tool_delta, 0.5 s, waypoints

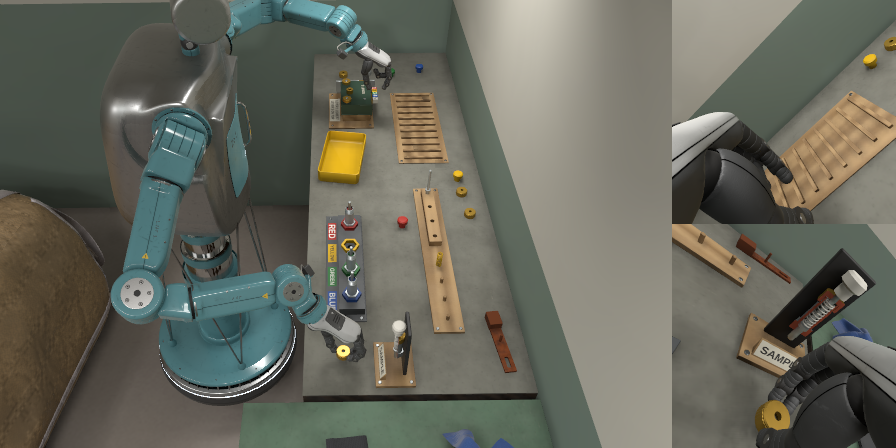R 5 1101 716, 0 100 -1, 93 0 -36, 23, tips 15 28 124, 24 65 125, 7 65 125. L 113 969 1556, 0 100 1, -100 0 -1, 16, tips 15 -25 125, 15 -69 126, 6 -43 74. Base. Camera 1139, -1 71 71, 100 1 0

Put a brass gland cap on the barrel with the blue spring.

R575517434500500435486t501510497i499494498m500495498 L500500500500500500501t500501500i500500500m500500500 B500500500
